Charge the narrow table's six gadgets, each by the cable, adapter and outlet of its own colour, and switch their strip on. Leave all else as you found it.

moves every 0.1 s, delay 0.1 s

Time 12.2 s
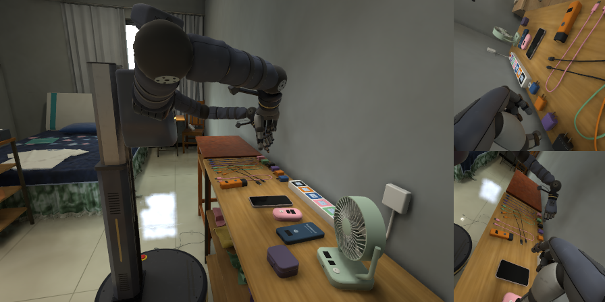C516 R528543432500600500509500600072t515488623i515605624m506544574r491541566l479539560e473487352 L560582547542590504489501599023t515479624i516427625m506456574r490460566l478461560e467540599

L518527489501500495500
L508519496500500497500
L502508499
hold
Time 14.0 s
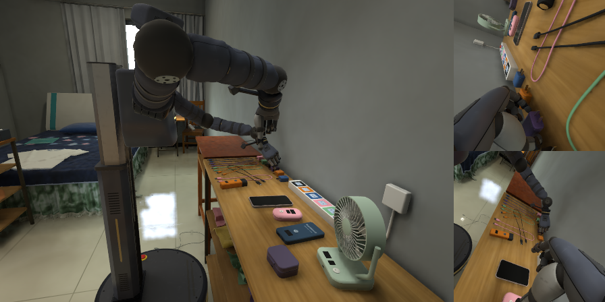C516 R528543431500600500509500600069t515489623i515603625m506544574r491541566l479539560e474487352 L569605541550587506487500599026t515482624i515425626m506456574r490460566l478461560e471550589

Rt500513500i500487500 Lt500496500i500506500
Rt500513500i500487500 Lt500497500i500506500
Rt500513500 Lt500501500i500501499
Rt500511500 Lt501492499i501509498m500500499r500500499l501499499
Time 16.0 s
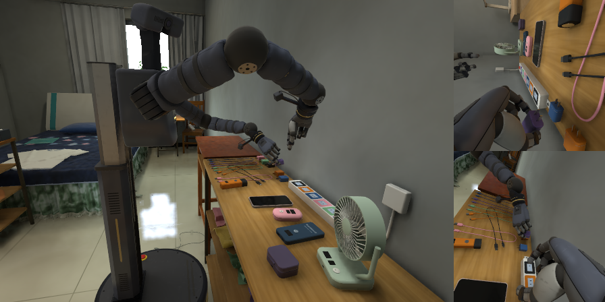C516 R563551460485599503521501598027t515517624i515576626m506544574r490541566l478539560e511482385 L566586513575566493504506600017t515476624i516433625m506455563r490458556l478459551e470552589

R510501508 L493483453499506484500
L493482453499505483500
L492482452499505483500
L493483453499505484500
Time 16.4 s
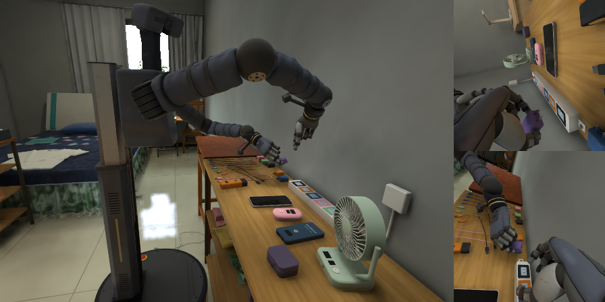C516 R569552465483598504523500597027t515517624i515576626m506544574r490541566l478539560e515484391 L564577489589543484515505599017t515476624i516433625m506455562r490457556l478458551e473561578

L494483454500505484500
L495485458500504485500
L496488465500503487500
L497491477500501491500
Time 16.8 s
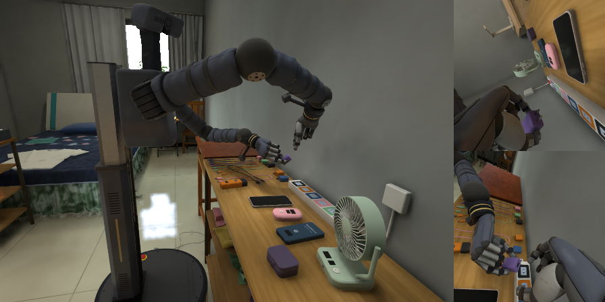C516 R569552465483598504523500597027t515517624i515576626m506544574r490541566l478539560e515484391 L562570472594525478522502598017t515476624i516433625m506455562r490457556l478458551e474566568

R500500500
L499499499
hold
L500500500500501500500
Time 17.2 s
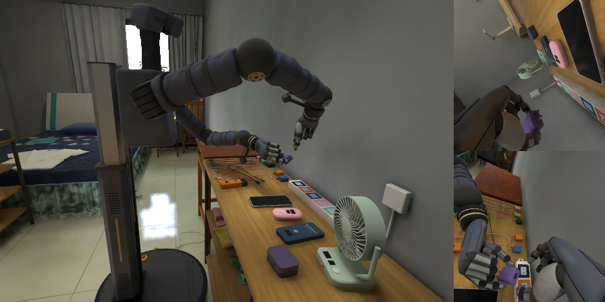C516 R569552465483598504523500597027t515517624i515576626m506544574r490541566l478539560e515484391 L561567466596517478523500597017t515476624i516433625m506455562r490457556l478458551e474569563

L500500500
hold
hold
R496513501
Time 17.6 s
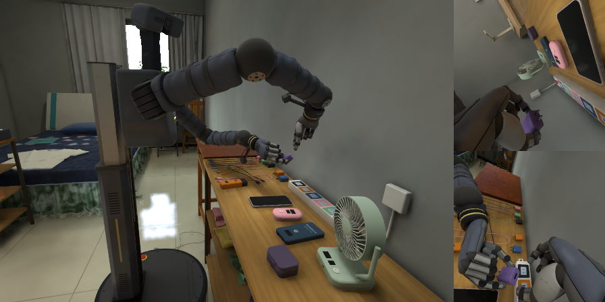C516 R569552465483598504523500597027t515517624i515576626m506544574r490541566l478539560e515484391 L561568466596517477523500597017t515476624i516433625m506455562r490457556l478458551e474568563

R493525502501501501500
R494528501e503507501
R496521501e502501504
R497511501e501499503
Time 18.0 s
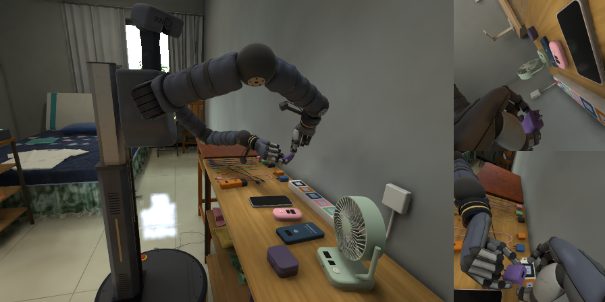C516 R567562465482598505524500597027t515517624i515576626m506544574r490541566l478539560e516487391 L561568466596517477523500597017t515476624i516433625m506455562r490457556l478458551e474568563

hold
R500500500
hold
Rt500504500i500495500
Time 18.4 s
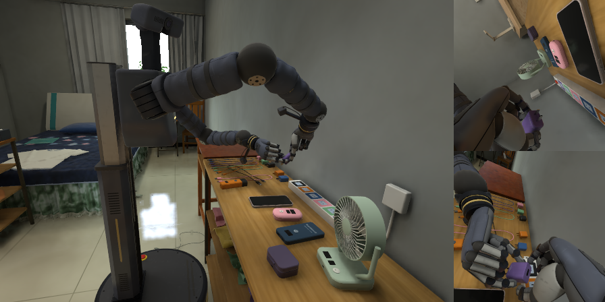C516 R566564465482598505524500597027t515517624i515576626m506544574r490541566l478539560e517487391 L561567466596517477523500597017t515476624i516433625m506455562r490457556l478458551e474568563

Rt500505500i500494500
Rt500505500
Rt500504500i500494500
Rt500504500i500494500
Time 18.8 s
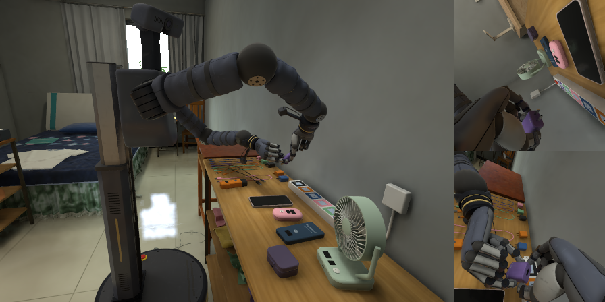C516 R567564465482598505524500597021t515522624i515571626m506544574r490541566l478539560e517487391 L561568466596517477523500597017t515476624i516433625m506455562r490457556l478458551e474568563

Rt500504500i500494500
Rt501509498i501489497
Rt503529490i505471488m500500497r500500497l501501498
Rt505546478i508456475
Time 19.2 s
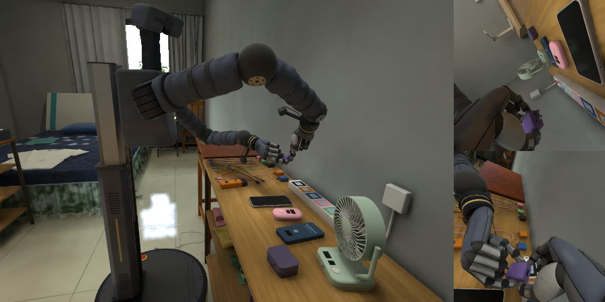C516 R567564465482598505524499597018t515523625i515568626m506544574r490541566l478539560e517487391 L561568466596517477524500597017t515476624i516433625m506455562r490457556l478458551e474568563

Rt506549474i507453471m500500497r500500497l501501497
Rm500500497r500500497l501500497
Ri507452471m500500497r500500497
Ri509450470m500500497r500500497l500500498
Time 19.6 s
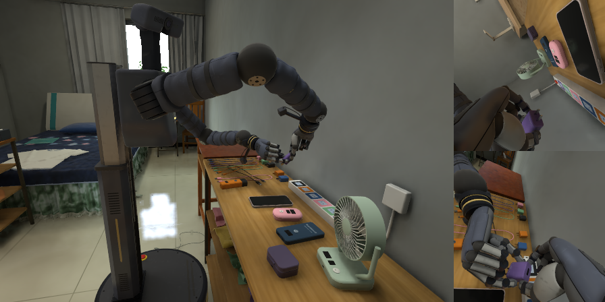C516 R566564465482598505524500597014t514528623i516570625m506544570r490540562l479540556e517487391 L561568466596517477523500597017t515476624i516433625m506455562r490457556l478458551e474568563

R500499501t508544476m500500497r500500497l500500498
hold
Rm500500497r500501497l500501498
hold
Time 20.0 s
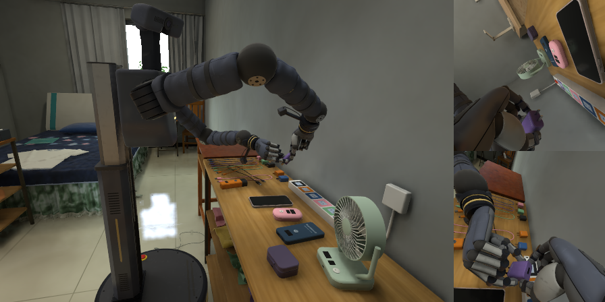C516 R566564465482598505524500597013t515529623i515570625m506544566r490541558l479540553e517487391 L561567466596517477523500597017t515476624i516433625m506455562r490457556l478458551e474568563

Rm500500497l500501498
hold
Rm500501498r500501499l500501499
hold
hold
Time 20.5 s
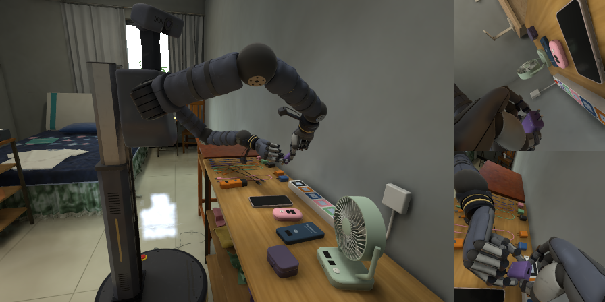C516 R566564465482598505524500597014t515529623i515570625m506545563r490543556l478542551e517487391 L561567466596517477523500597017t515476624i516433625m506455562r490457556l478458551e474568563

Rr499501499
hold
hold
hold
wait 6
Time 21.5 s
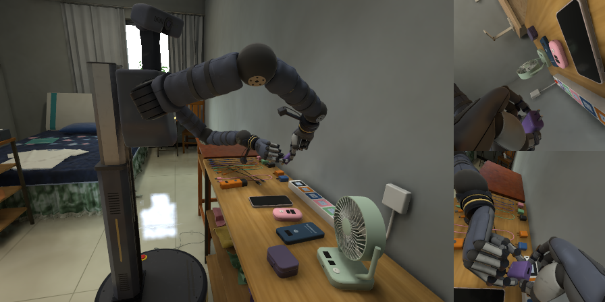C516 R566564465482598505524500597014t515529623i515570625m506545563r490543556l478542551e517487391 L561567467596517477523500597017t515476624i516433625m506455562r490457556l478458551e474568563

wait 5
Lt501488497i501511497
Lt500501500i500501500
Lt500501500i500498500
Lt500502500i500497500
Lt500502500i500495500
Lt500505500i500492500m500501503r500501502l500501501
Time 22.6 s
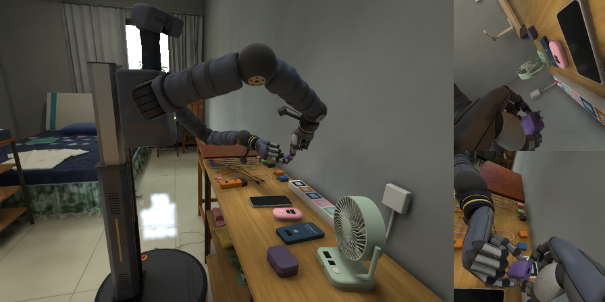C516 R566564465482598505524500597014t515529623i515571625m506545563r490543556l478542551e517487391 L561567466596517477523500597022t515480624i515432625m506455562r490457556l478458551e475568563

Lm500501507r500504504l500500503
Lm500501509r500501505l500501504
Rt507542478 Lt500499500m500501507r500501503
Lm500500505r500499505l501502505
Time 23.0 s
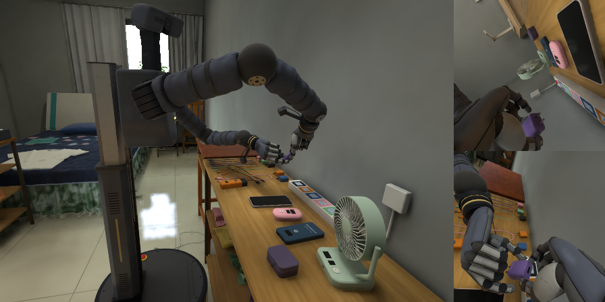C516 R566564465482598505524499597013t516530623i515572625m506545563r490543556l478542551e517487391 L561568466596517477524500597029t515484624i515424625m506456569r490460559l478459554e475568563

Ll501502503
Re500493505 Ll501501503
Rt504541478i511447469e500489508 Lt500498500m500500501r500500502l500500502
R497496498500499499500 L495499501
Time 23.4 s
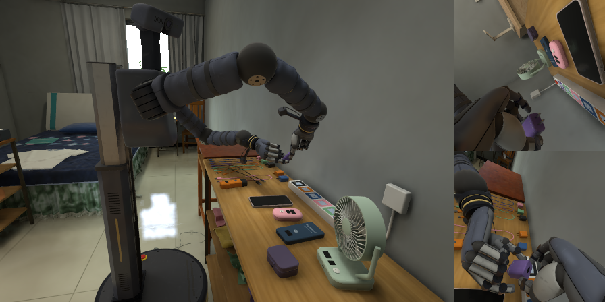C516 R566564465482598505524499597013t518531623i514572625m506545563r490543556l478542551e517484393 L561568466596517477523500597029t515484625i515424625m506456573r490459564l479461558e474568563

R492489491500498497500 L486497504r500501501
R483485480500497494500e482495470 L477495509499499503500r500501501
R471489469499494491500t502540478e471499454 L471492517498499508500
R462493461499493488500 L471490526497498513500i500503500e481503522
